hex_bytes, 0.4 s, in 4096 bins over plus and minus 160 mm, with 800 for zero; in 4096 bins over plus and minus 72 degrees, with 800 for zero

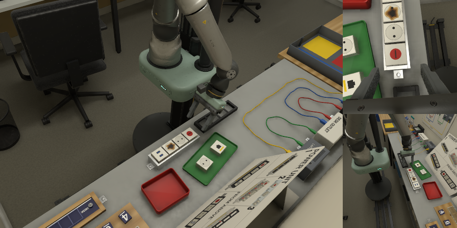R 147 807 671, -37 87 -32, -65 0 76, 69. Camera 1690, 5 75 65, 100 -6 0

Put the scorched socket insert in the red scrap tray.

C087B9A6280681D8065EE
